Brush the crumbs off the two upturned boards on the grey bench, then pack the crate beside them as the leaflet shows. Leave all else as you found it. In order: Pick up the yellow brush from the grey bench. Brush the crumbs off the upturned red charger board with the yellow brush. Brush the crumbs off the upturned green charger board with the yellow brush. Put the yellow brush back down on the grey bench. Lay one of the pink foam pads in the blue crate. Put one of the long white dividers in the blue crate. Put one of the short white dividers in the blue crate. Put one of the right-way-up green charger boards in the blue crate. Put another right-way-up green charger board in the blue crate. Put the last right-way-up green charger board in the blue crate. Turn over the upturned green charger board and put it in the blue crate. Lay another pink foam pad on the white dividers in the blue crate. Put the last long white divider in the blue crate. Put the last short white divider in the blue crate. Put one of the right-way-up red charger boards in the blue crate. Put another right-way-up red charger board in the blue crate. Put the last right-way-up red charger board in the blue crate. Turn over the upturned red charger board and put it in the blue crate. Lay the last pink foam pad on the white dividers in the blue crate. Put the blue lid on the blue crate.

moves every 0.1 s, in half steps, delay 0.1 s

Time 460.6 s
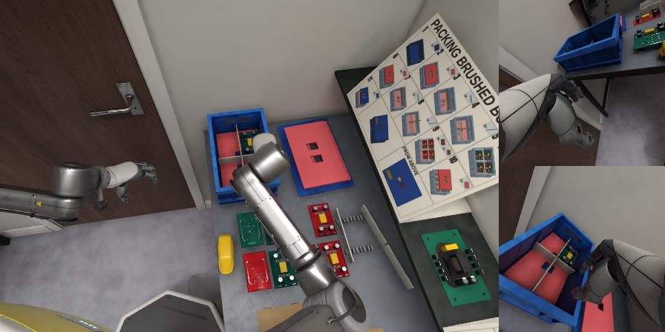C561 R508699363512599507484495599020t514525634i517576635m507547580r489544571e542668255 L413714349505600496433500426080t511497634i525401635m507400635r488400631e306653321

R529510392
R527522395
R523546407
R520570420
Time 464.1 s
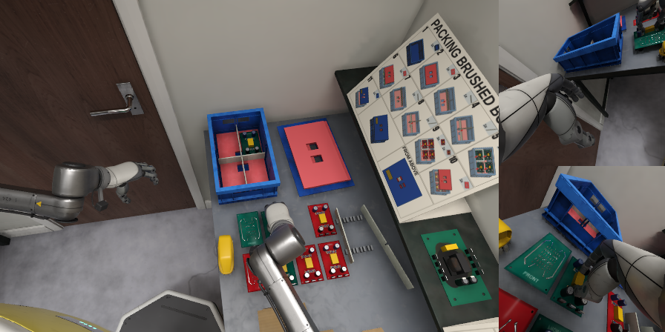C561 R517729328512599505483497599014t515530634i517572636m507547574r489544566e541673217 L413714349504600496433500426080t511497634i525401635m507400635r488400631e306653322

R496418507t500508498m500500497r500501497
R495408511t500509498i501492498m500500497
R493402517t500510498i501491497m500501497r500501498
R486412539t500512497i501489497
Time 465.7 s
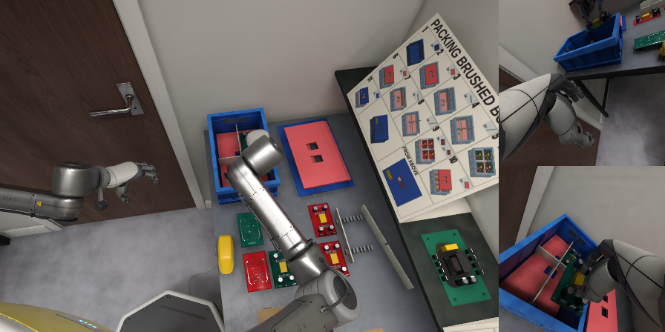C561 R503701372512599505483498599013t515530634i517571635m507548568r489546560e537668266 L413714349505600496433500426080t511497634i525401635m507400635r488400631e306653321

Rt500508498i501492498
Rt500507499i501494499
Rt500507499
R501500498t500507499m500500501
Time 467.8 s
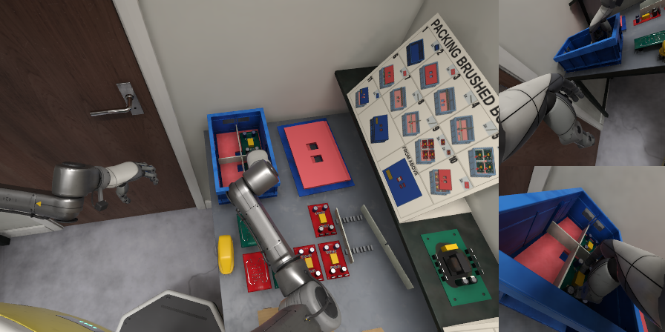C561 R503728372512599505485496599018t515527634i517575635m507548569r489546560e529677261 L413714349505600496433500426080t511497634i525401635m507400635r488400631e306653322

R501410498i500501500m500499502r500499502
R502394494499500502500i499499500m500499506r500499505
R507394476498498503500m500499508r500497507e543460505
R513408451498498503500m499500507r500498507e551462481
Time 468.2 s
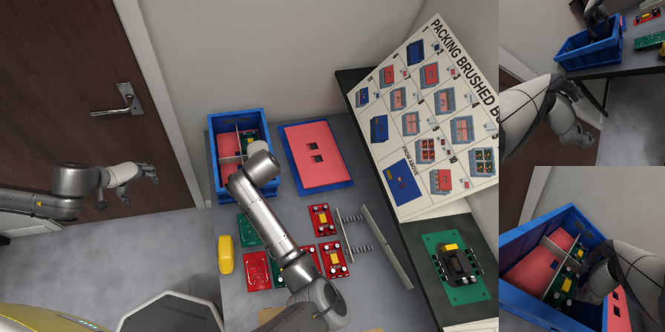C561 R503709372511599506485496599021t514525634i517576635m507547573r489545564e536670262 L413714349505600496433500426080t511497634i525401635m507400635r488400631e306653322

R522444421498500503500t500501500m499500505r500499505
R527476398498500503500r500500504
R531500386498498503500m500500502
R531510386498498503500
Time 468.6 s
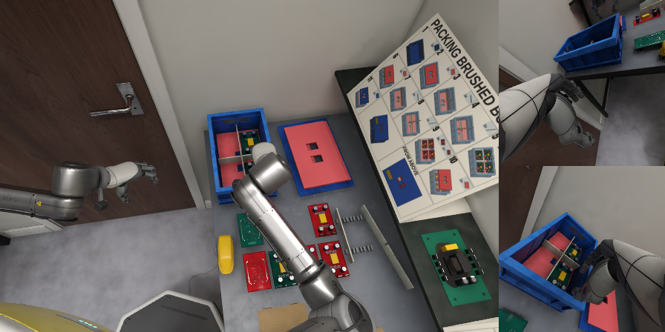C561 R508699355509599506484496599020t514525634i517576635m506547579r489543570e546667246 L413714349505600496433500426080t511497634i525401635m507400635r488400631e306653321

R530524387498500503500m500500501
R529536392498500503500
R528546396498500503500
R526552400498498503500
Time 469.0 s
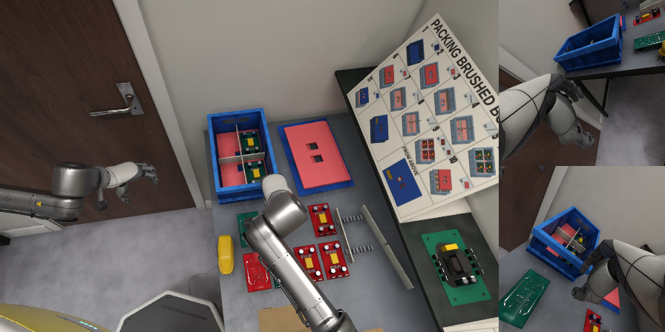C561 R513704335507600505484496599020t514526634i517576635m507547580r489543571e549665227 L413714349505600496433500426080t511497634i525401635m507400635r488400631e306653322

R525556401498498503500
R525556401498500503500
R525556401498500503500
R523554405
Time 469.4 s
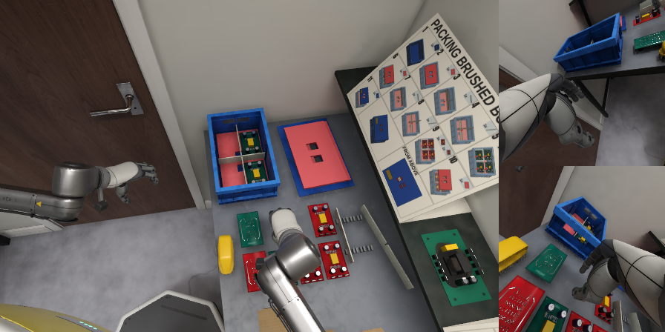C561 R518715314504600504483496599020t514526634i517576635m507547580r489543571e549661204 L413714349505600496433500426080t511497634i525401635m507400635r488400631e306653322

R519544421499500502500
R513532444
R508518470
R502506487
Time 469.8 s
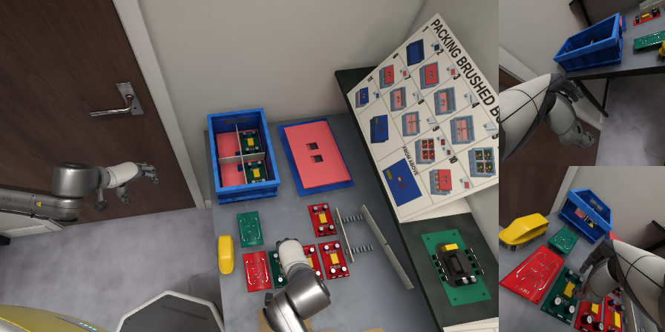C561 R523725297503600504483497599020t514525634i517576635m507547580r489543571e545656187 L413714349504600496433500426080t511497634i525401635m507400635r488400631e306653322

R499500497500500500500
hold
hold
hold
R499512497
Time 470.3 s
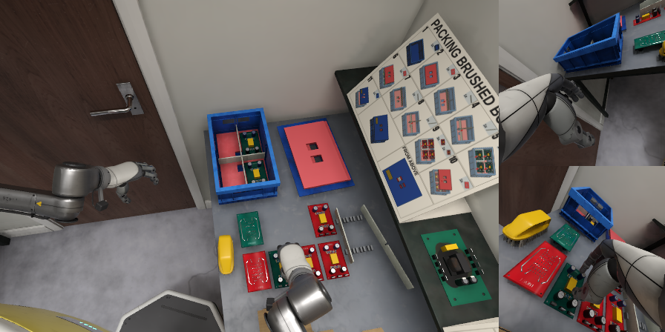C561 R523726296502600504483497599020t514526634i517576635m507547580r489543571e545655187 L413714349504600496433500426080t511497634i525401635m507400635r488400631e306653322

R498526499
R498532499
R498528499t500502500i499499500
R498522499t501505500i500495500
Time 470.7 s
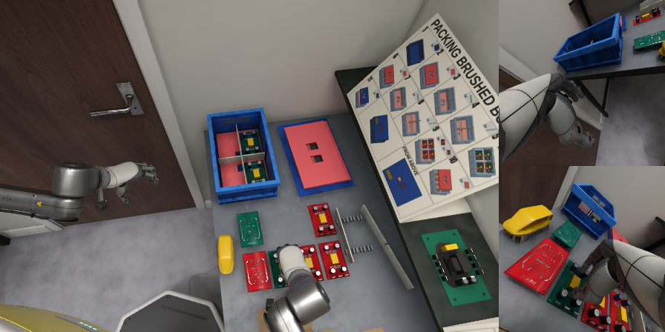C561 R523731296503600503483497599020t514526634i517576635m507547580r489543571e543659187 L413714349504600496433500426080t511497634i525401635m507400635r488400631e306653322

R498516499
R499508497t500501500i500495500
Ri500499500
Rt501506498i501493498m500500499r500500499
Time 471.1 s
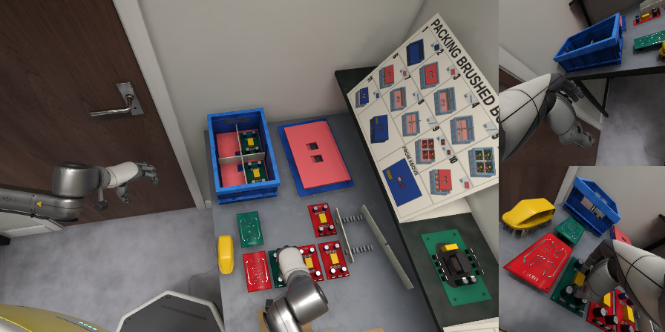C561 R523734296502600504483497599015t515529634i516573636m507547580r489543571e542660187 L413714349504600496433500426080t511497634i525401635m507400635r488400631e306653322

Rt501513496i502487496m500500497r500500497
R498496499t501517495i502483495m500500496
R498486499t501517496r500500497
R498472499t501516496m500500497r500500497
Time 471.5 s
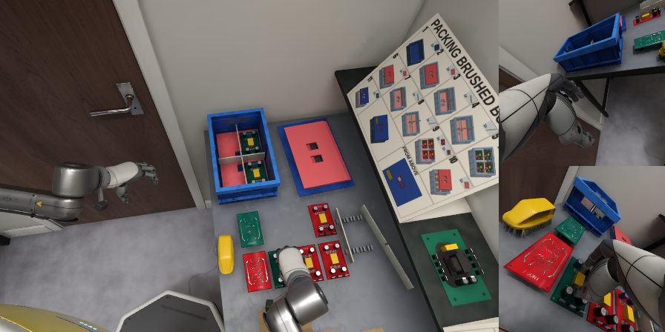C561 R523734296502600504483497599013t515530633i517571635m507547576r489543569e542659187 L413714349504600496433500426080t511497634i525401635m507400635r488400631e306653322

R498458499t501516496m500500497r500500497
R498448503t501516496m500500497r500500497
R486442524t501516496m500500497r500501497
R472442546t501516496m500500497r500501497
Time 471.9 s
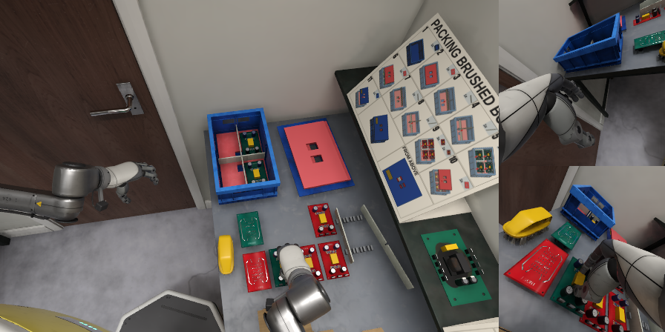C561 R523726296502600504483497599013t515530634i516571635m507547573r489544565e545656187 L413714349504600496433500426080t511497634i525401635m507400635r488400631e306653322

R461444565t501516496m500500497r500501497
R454444575t501516496m500501497
R452444579t501516496r500501498
R453444577t501516496m500501498
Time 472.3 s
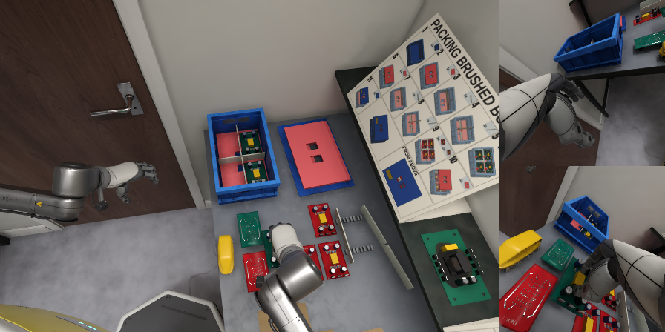C561 R515714311503600503483497599013t515530634i516571635m507547569r489545562e548662205 L413714349504600496433500426080t511497634i525401635m507400635r488400631e306653322

R453444577t501516496m500501499r500502499
R452446579t501516496
R453454581t501516496
R451466585t501516495
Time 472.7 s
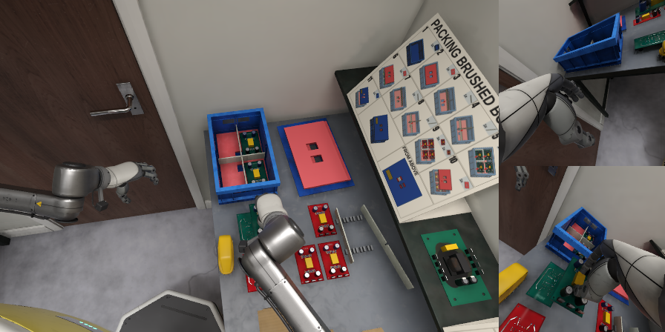C561 R505703328503600503483497599013t515530634i516571635m507548568r489547560e547667227 L413714349504600496433500426080t511497634i525401635m507400635r488400631e306653322

R448478588t501516495
R446488589t501516495
R446494589t501516496
R447498590t501516496
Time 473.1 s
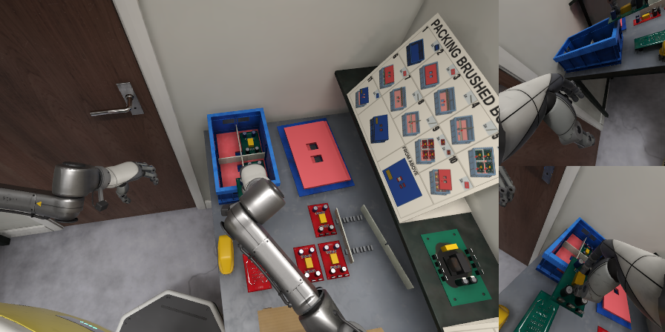C561 R495699347503600503483498599013t515530634i516571635m507548568r489547560e540672250 L413714349504600496433500426080t511497634i525401635m507400635r488400631e306653322

R451500585t500516496
R453500577t500516496
R464506558t500516495
R477510538t500516495
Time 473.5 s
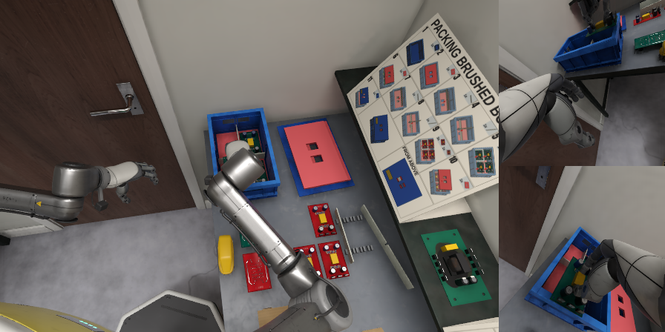C561 R484700365503600503483498599013t515530634i516571635m507548568r489547560e531673267 L413714349504600496433500426080t511497634i525401635m507400635r488400631e306653322

R491510518t500516495
R497504505t500516496
Rt500516496
Rt500516496
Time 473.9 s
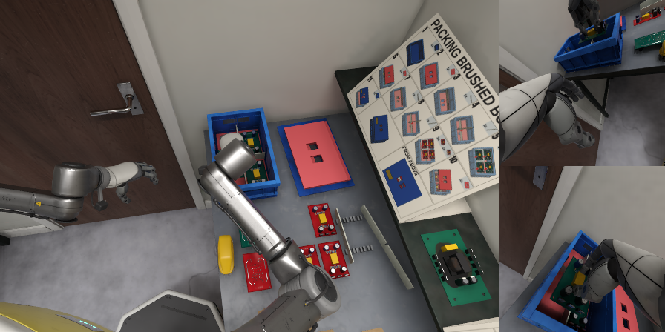C561 R482701369503600503483497599013t515530634i516571635m507549568r489547560e529673269 L413714349505600496433500426080t511497634i525401635m507400635r488400631e306653321

Rt500516495
Rt500516495
Rt500516495
Rt500516496
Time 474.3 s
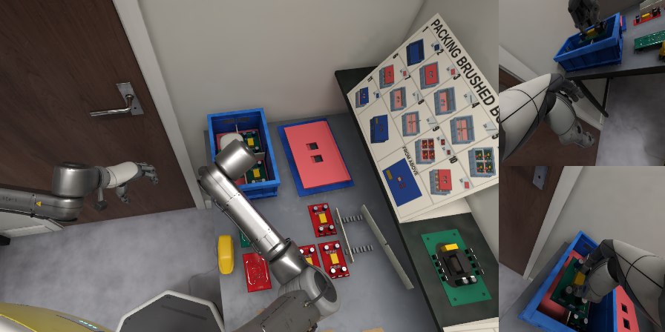C561 R482702369503600504483497599013t515530634i516571635m507548568r489547560e529673269 L413714349505600496433500426080t511497634i525401635m507400635r488400631e306653322

R502498497t500516496
Rt500516496
Rt500516495
Rt500516495
Rt500516495
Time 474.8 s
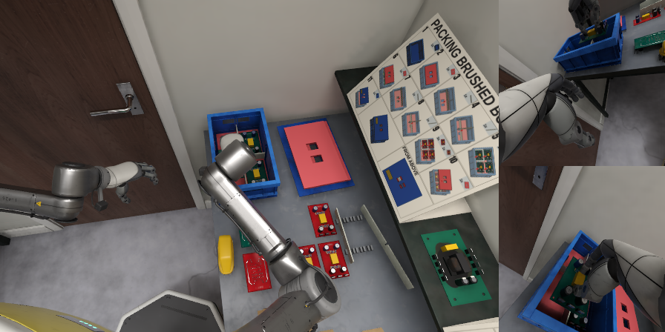C561 R482702369503600504483497599013t515530634i516571635m507548568r489547560e529673268 L413714349505600496433500426080t511497634i525401635m507400635r488400631e306653322

Rt500516496
R499506497t500516496
R501522496499500502500t500516496
R502544497t500516495
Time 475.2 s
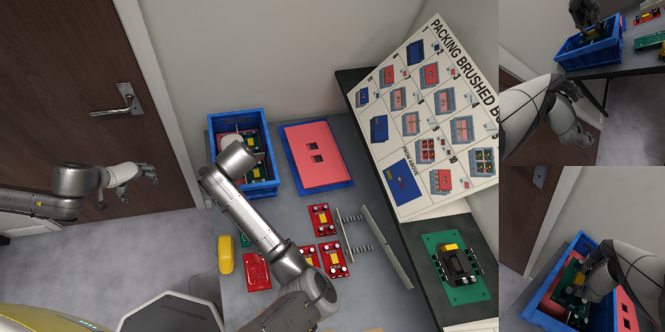C561 R482703369502600503483497599013t515530634i516571635m507548568r489547560e529674268 L413714349505600496433500426080t511497634i525401635m507400635r488400631e306653322

R501562498499500502500t500516495
R499576497t499516495
R501580496t499516496
R499572497t499516496
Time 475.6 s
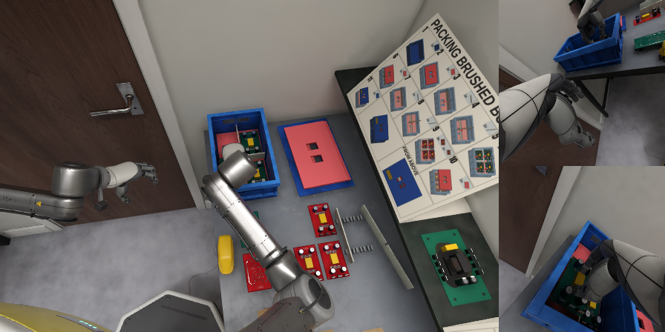C561 R482719369501600502483498599013t515530634i516571635m507549568r489547560e525678264 L413714349505600496433500426080t511497634i525401635m507400635r488400631e306653322

R501556498t499516496
R499538497t499508498i501492498
R499520497t500500499i500500501
R499508497t500499500i500501500
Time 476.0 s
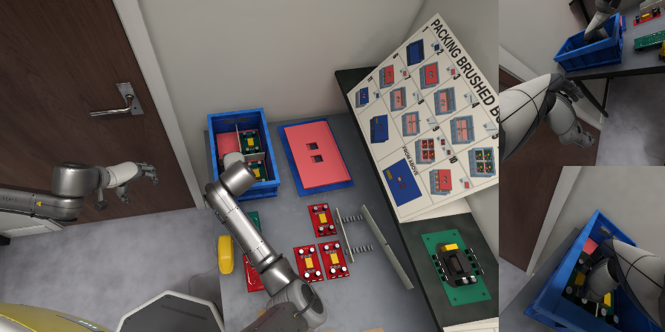C561 R482728369501600502483498599014t515530634i516571635m507549568r489547560e523681262 L413714349505600496433500426080t511497634i525401635m507400635r488400631e306653322

hold
Rt500499500i500501499
hold
hold
R501474498 L522496486500504500500
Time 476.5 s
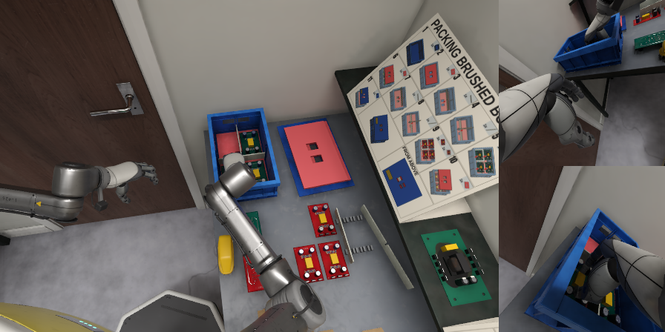C561 R482728369502600502483498599017t515528634i516574635m507549568r489547560e522681262 L413714349505600496433500426080t511497634i525401635m507400635r488400631e306653322

R501444498 L546494471501510498500
R501416498m500500501r500499501e526472522 L568492456501514498500e552524523
R502402497m500499506r500498505 L583490447501518498500e566526527
R504392498500498500500t500499500r500499506 L590490445501520498500e576530527
